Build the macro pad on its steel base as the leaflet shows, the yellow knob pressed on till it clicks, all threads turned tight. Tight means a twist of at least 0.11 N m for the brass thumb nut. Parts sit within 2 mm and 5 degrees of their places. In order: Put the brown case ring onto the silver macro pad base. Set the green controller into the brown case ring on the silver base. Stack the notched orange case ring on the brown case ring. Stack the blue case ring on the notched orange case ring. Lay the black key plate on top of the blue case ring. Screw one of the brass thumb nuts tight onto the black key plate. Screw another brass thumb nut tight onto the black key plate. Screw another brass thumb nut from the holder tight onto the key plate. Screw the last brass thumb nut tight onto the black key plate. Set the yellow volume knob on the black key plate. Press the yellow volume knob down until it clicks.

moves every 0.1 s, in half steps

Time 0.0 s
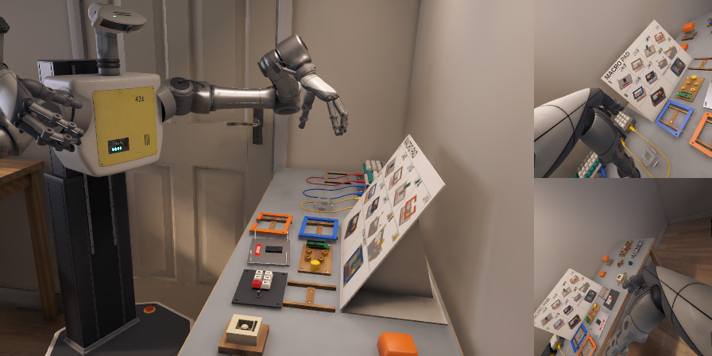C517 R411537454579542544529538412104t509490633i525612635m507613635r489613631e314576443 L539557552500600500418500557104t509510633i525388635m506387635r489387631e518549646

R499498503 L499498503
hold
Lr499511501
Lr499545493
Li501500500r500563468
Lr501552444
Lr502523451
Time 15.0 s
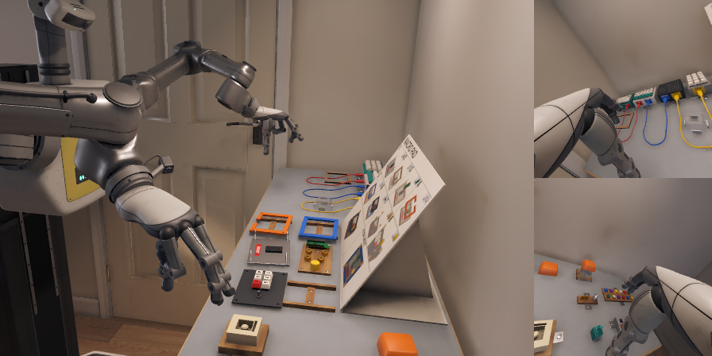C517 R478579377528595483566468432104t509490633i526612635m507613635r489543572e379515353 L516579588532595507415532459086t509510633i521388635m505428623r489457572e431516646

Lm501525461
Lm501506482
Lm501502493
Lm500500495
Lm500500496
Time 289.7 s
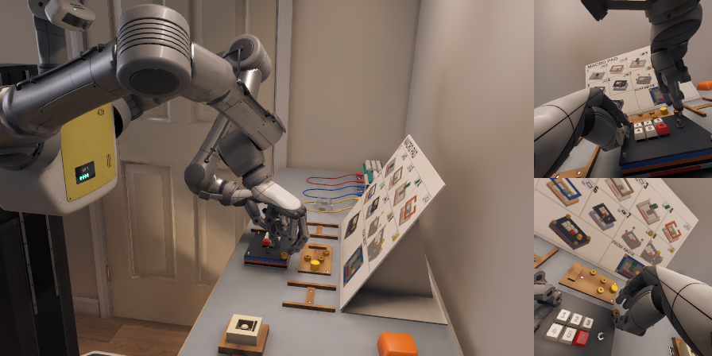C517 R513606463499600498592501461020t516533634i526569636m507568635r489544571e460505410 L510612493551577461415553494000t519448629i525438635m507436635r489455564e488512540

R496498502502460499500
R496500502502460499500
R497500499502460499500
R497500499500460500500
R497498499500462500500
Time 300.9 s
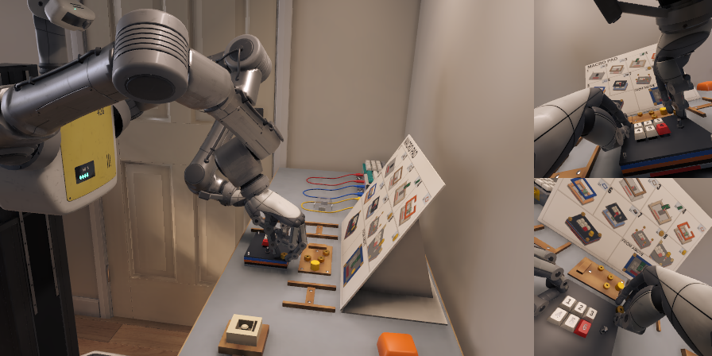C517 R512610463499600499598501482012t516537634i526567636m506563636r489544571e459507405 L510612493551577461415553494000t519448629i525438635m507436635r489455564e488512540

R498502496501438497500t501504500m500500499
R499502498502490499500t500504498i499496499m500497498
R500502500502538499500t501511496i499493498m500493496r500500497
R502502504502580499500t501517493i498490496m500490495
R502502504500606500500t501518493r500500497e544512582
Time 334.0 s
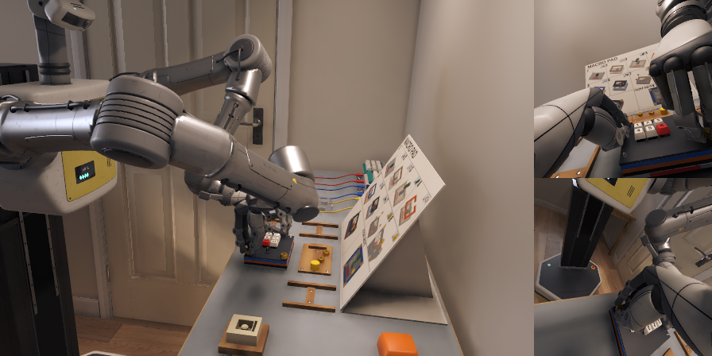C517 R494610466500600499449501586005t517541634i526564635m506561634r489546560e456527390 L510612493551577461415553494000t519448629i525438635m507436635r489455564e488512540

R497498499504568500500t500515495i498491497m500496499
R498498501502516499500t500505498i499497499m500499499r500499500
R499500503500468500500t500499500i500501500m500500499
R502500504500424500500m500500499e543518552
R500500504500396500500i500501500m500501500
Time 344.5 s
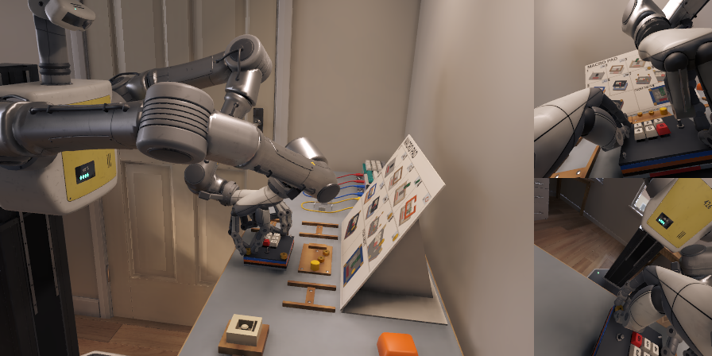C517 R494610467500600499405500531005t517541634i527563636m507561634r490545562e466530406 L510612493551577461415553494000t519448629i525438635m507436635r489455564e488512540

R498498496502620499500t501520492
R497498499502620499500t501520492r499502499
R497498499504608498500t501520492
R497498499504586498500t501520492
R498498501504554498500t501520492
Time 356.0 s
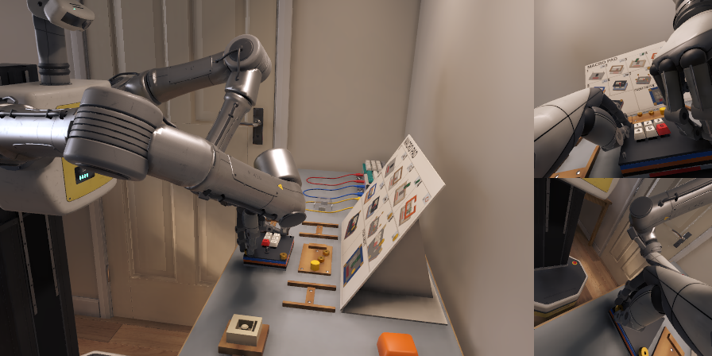C517 R493610466500600500459500591008t517539634i526566636m506562635r489545561e454530386 L510612493551577461415553494000t519448629i525438635m507436635r489455564e488512540

R500500504500386500500t500499500m500501500
R500500504500380500500t500499500i500500499m500502500
R500498504498378501500t499496500i500503499m500505500e556500607
R497498503498378501500i500504499
R497498503498378501500t500498500m500504500
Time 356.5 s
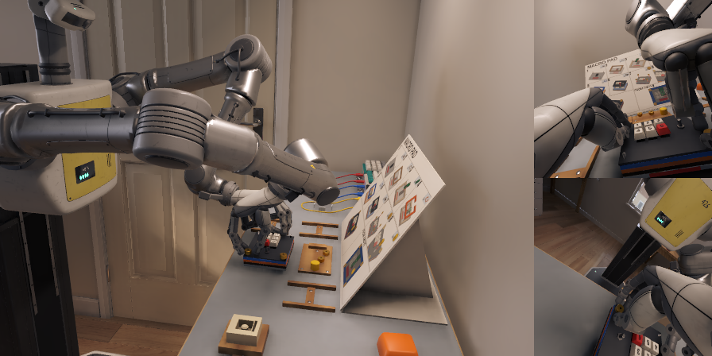C517 R494610467500600501401500513016t516536634i526569635m506566635r489545561e467532408 L510612493551577461415553494000t519448629i525438635m507436635r489455564e488512539

R497500503497380499500t500499500i499500500m500501500r500499503
R497498503496378500500t500499500i499498500r500499506e519466579
R496498502496378500500r500499506
R496498502496378502500t500502500i500498500m501498500r500499507
R496498500498378501500t500503500i500496500m501496500
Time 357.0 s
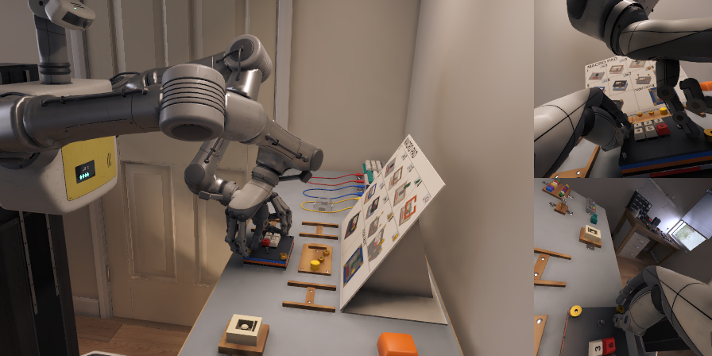C517 R493610468500600501439501421016t516535634i525568635m506567635r489544568e471524424 L510612493551577461415553494000t519448629i525438635m507436635r489455564e488512539

R497498499498392501500i500496500
R497496499497416499500t500503500i500495500m500501500
Rt500503500i500495500m500502500
R500498500498508501500i500500499
R502500499500558500500t500503499i499498499m500497500e507522506
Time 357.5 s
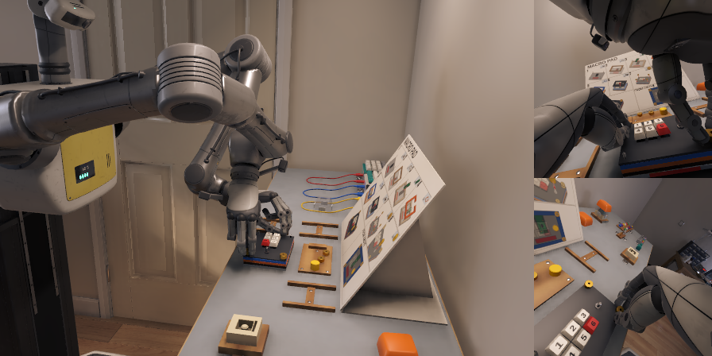C517 R493610468500600500488500401011t516538634i526564636m507566635r489543571e470518426 L510612493551577461415553494000t519448629i525438635m507436635r489455564e488512539

R502500499500594500500t501510496i499494498m499494498r500501498
R502500499500612500500t502518493i498490497m499490496r500500497
R500500500501616502500t502520492i498489496m499490495r500500497
R500500500501618502500t501519493m500490496r500500497
R499500498500618500500t501517493r500500497e491538445
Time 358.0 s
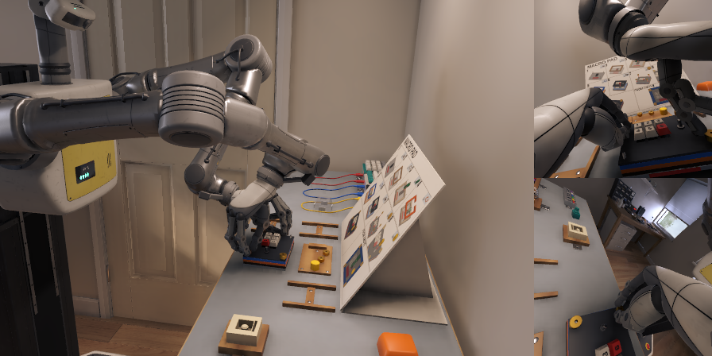C517 R493610467500600499419500442006t517541633i526562635m506564635r489544568e471528421 L510612493551577461415553494000t519448629i525438635m508436635r489455564e488512539

R499500498500618500500t501517493m500490496r500500497
R501500497502618499500t501517493r500501497
R502500499502618499500t501517493r500501497e464512411
R500500500502618499500t501517493r500501497
R500500500502618499500t500517494i497489496r500501497
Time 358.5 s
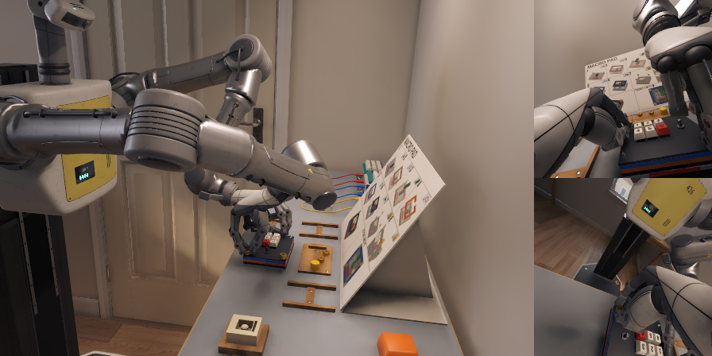C517 R493610467500600499414500551006t517542633i526563635m507564635r489545563e463532400 L510612493551577461415553494000t519448629i525438635m507436635r489455564e488512540

R500500500502618499500t500517494
R500500500502606499500t500517494r500501499
R501500502502582499500t500517493r500501499
R503500503502554499500t500517493
R503500503t500518493i498489496
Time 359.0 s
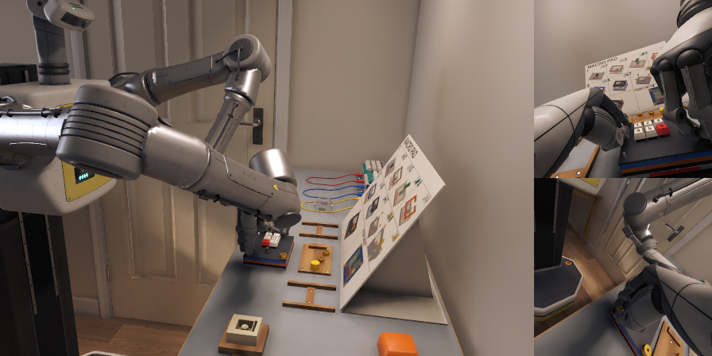C517 R493610466498600500478500598006t517541633i525562635m507563635r489546560e451529383 L510612493551577461415553494000t519448629i525438635m507436635r489455564e488512540

R503500503501506497500t500518493
Rt500518493
Rt500518493
R501500502500500500500t500518493
Rt500518493
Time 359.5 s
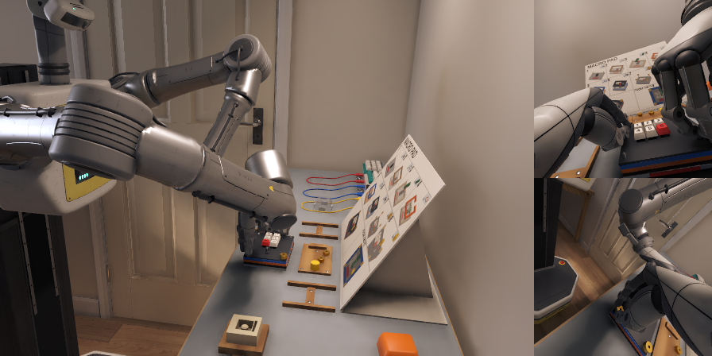C517 R493610466498600501482499598006t517541633i526562635m507563635r489546560e450529382 L510612493551577461415553494000t519448629i525438635m507436635r489455564e488512540

Rt500518493
Rt500518493
R501500502500500500500t500518493
Rt500518493
Rt500518493
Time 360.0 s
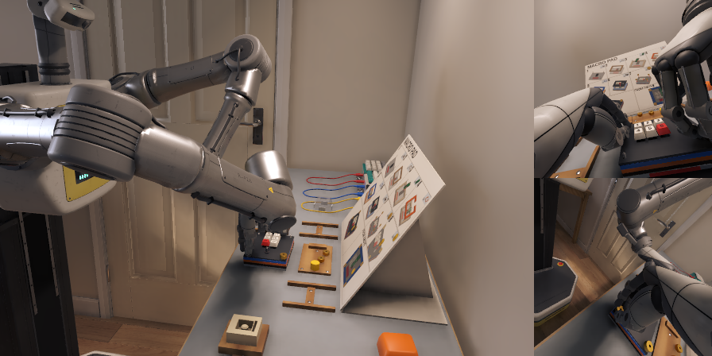C517 R493610466497600501484498599006t517541633i526562635m507563635r489546560e450529382 L510612493551577461415553494000t519448629i525438635m507436635r489455564e488512540

Rt500518493
R501500502499490498500t500513496i498493498m500493497
R502500504498468494500t500504499i500498499m500498499
R504502505498442494500t500499500i500500499m500501500
R504502505498412496500i500500499
R502502506497390499500i499500500m500501500
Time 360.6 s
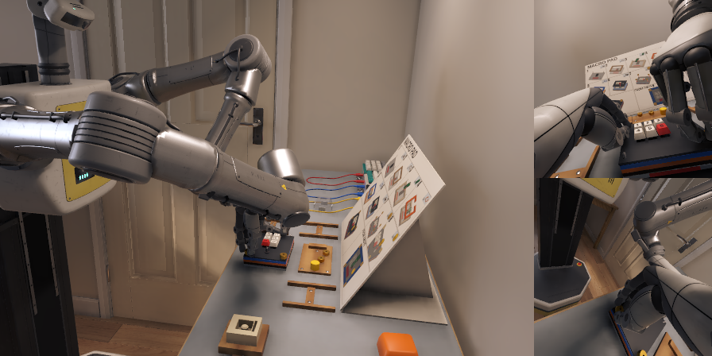C517 R493610466500600501451499587010t517539634i527565635m507564635r489546560e455532387 L510612493551577462415553494000t519448629i525438635m507436635r489455564e488512540

R500502506498380501500t500499500i499500500m500501500
R500500504498378501500t500498500i499500500m500502500
R500500504497376499500e552494608
R499498503497376499500
R497500503497378499500i500499499
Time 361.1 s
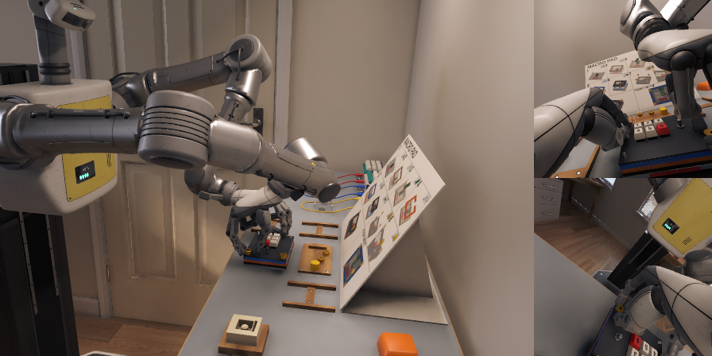C517 R494610467500600501400500502013t516537634i526567636m507566635r489546560e468533410 L510612493551577461415553494000t519448629i525438635m507436635r489455564e488512539

R496500502496378500500
R498498501496378500500e515464569
R498498501496376500500t500499501i500501500m500498500r500497511
R498498501497376499500t500502501m500495500
R498498501497384499500
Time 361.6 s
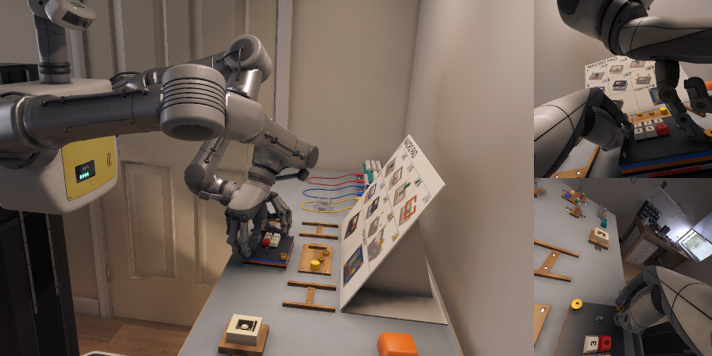C517 R493610468500600501449501414012t516537634i526567635m507565635r489543569e471524424 L510612493551577461415553494000t519448629i525438635m507436635r489455564e488512539

R497500499497404499500t501504500i500501500m500501500r500500503
R499500498496436500500t500501500m500499500
R502500499498488501500t501507497i499497499m500495498r500500499e499492509
R502500499498538501500t501514495i499493498m499491496r500500497
R502500499500580500500t502519493i499491498m499489495r500500497
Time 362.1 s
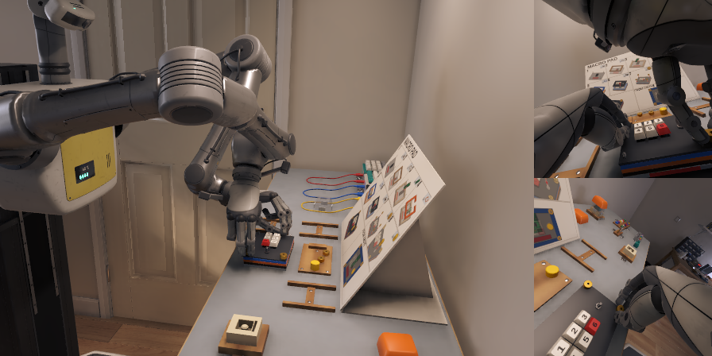C517 R493610468500600500481500402008t517540634i525565634m507564635r489543570e470519426 L510612493551577461415553494000t519448629i525438635m507436635r489455564e488512540

R502500499500606500500t501518493i499493498r500500497
R501500497500616500500t501517493r500500497
R501500497500618500500t501517494r500500497
R501498497501620502500t501517494r500500497
R501498497501620502500t501517494r500501497e486534439
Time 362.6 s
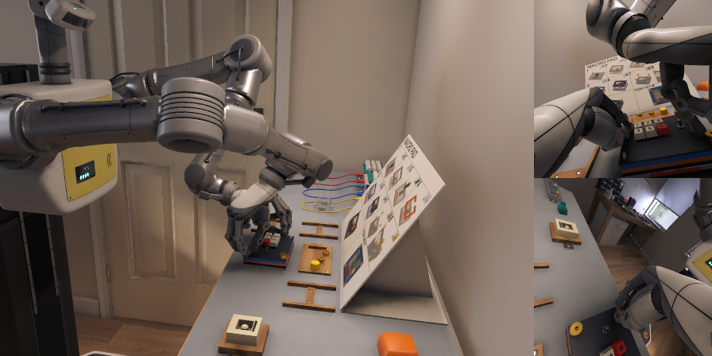C517 R494610468500600499408500461006t517541634i525565635m506562635r489543565e471531418 L510612493551577461415553494000t519448629i525438635m507436635r489455564e488512539

R501500497500620500500t501517494r500501497
R499500498502620499500t501517494m500491496r500501497
R498498496502620499500t501516494r500501498
R498498496502620499500t501516494i498492498m500493497e449504402
R499500498502620499500t500516494r500502499
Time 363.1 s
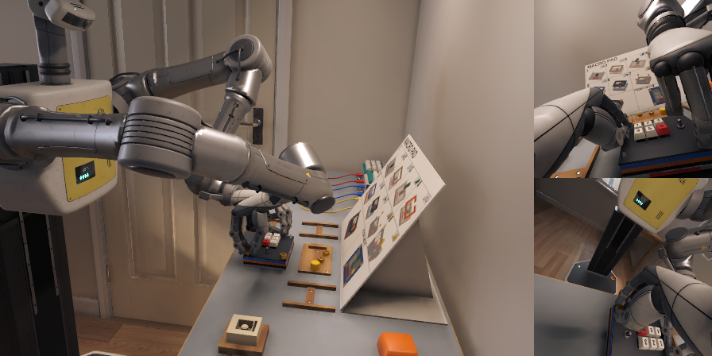C517 R494610467500600499420501560006t517541634i526566635m506561634r489545561e462534397 L510612493551577461415553494000t519448629i525438635m507436635r489455564e488512540

R497498499503614501500t500516494i498491497
R497498499504594500500t500517493m500493497
R498498501504564498500t500512496i499493498m500495498
R499498503502512499500t500504499i500498500m500499500
R502498504500460500500t500499500i500501500m500501500r500499500
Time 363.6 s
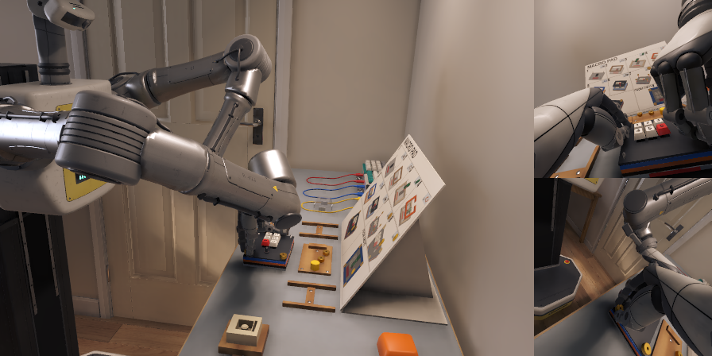C517 R493610466500600500474500596007t517540634i526566635m506561635r489547560e451531383 L510612493551577461415553494000t519448629i525438635m507436635r489455564e488512540

R502500504500418500500i500501500e547516558
R500500504500394500500i500501500
R500500504500382500500t500499500i500501500m500501500
R500500504498378501500t500498500i500502500m500503500
R497498503498378501500m500504500
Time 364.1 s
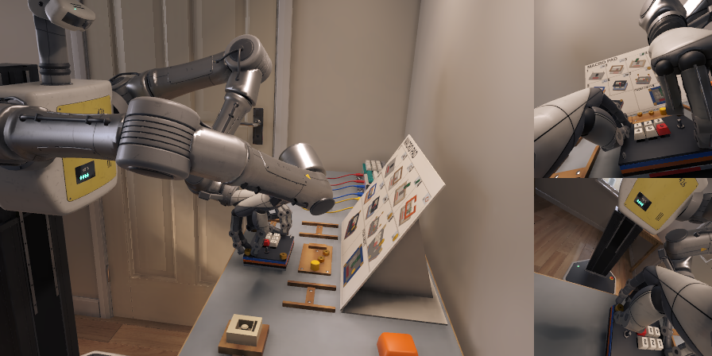C517 R494610467500600501409500542010t517539634i526569635m506562635r489546560e464534401 L510612493551577461415553494000t519448629i525438635m507436635r489455564e488512540

R497500503498378501500
R497500503498378501500i500499500
R497498503497378499500t500499500e522466582
R497498503496380500500i500498500m500499500
R498498501496380500500t500499501i500498500m501500501r500498511
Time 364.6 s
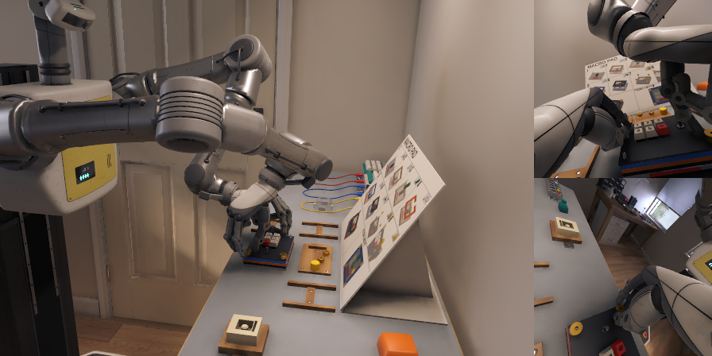C517 R493610468500600501418501442013t516538634i526568635m506565635r489546560e471528421 L510612493551577461415553494000t519448629i525438635m507436635r489455564e488512539

R497498499498378501500t500502501i500495500m501497501
R497498499498384501500t500503501i500495500m501501501
R497500499497404499500t500502500i500494500m500501500
R498500501497436499500t500499500i500496500
R500500500498490501500t501508497i499496498m500493497r500500499
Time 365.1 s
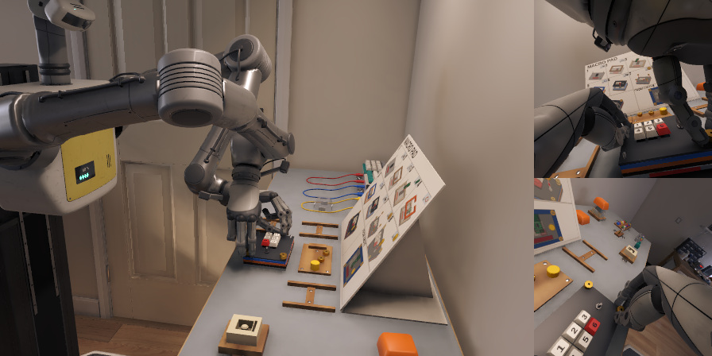C517 R493610468501600500492500400010t516538635i526563636m507566636r489544571e470519425 L510612493551577461415553494000t519448629i525438635m507436635r489455564e488512540

R500500500498540501500t502517494i498494497m500490496r500500497
R500500500500582500500t502519494i498493497e509534501
R502500499500606500500t502519493i498492497m499490496r500500497
R502500499500616500500t502519493i498491497r500500497
R501500497500618500500t502519493m499489496r500500497
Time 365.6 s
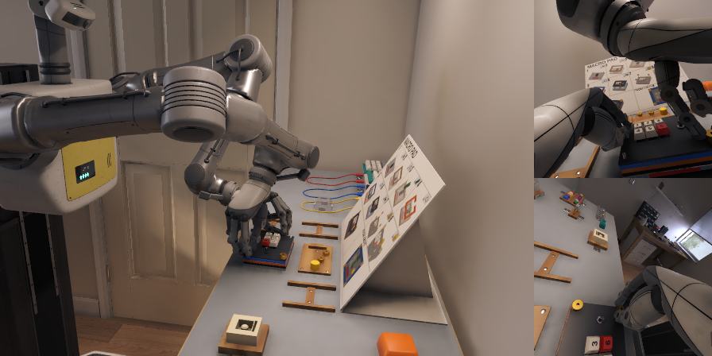C517 R493610468500600499431499427006t517541634i526563635m507564635r489544567e471527423 L510612493551577461415553494000t519448629i525438635m507436635r489455564e488512539

R501500497502618499500t502518493r500500497e493540451
R499500498502618499500t501518493r500501497
R500500500502618499500t501518493r500501497
R502500499502618499500t501518493r500501497
R502500499502618499500t501518493e459508409
